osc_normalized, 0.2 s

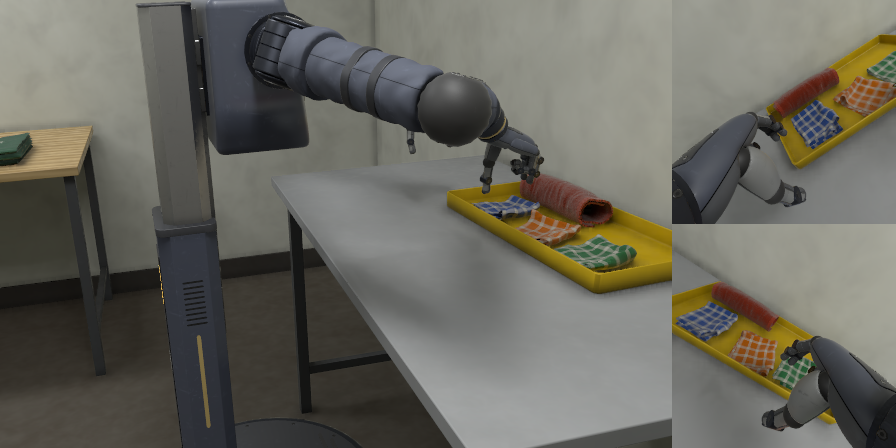R 488 -183 165, 8 23 -97, 99 10 10, 78, tips 15 0 124, 24 93 125, 6 93 125, -10 41 66, -21 39 60. L 489 177 165, 8 -23 -97, -99 10 -10, 78, tips 15 0 124, 24 -93 125, 7 -94 125, -10 -40 66, -21 -39 60. Base. Camera -187 -1351 530, 26 91 -32, 96 -28 -4

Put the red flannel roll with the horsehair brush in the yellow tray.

done
